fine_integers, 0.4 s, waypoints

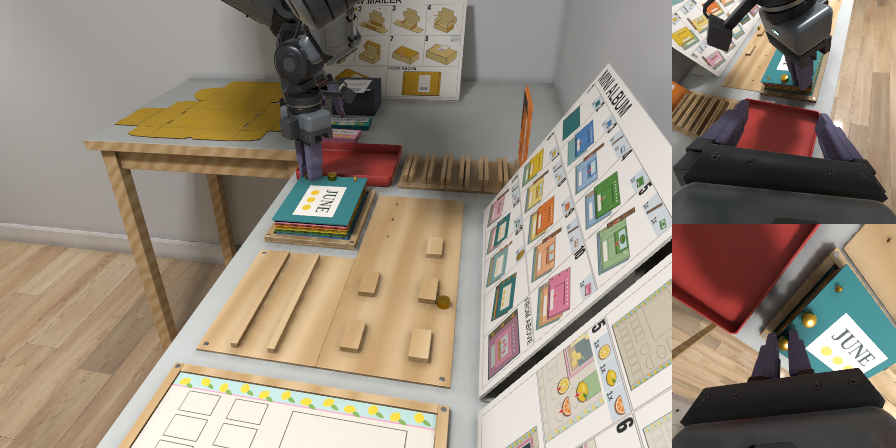R 264 -44 51, 1 -1 -100, 21 -98 1, 17. L 325 56 107, -14 -82 -55, -82 41 -40, 94. Base. Camera -50 -876 463, 34 79 -52, 90 -43 -5
26423,-4409,5080,31145,3382,75,1666,32530,5627,10699,10329,-21358,10399,9400,0,0,0

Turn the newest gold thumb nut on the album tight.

26181,-4361,5073,29263,-11424,32,22,32461,5720,10687,10341,-21360,10385,9400,2,-3,3
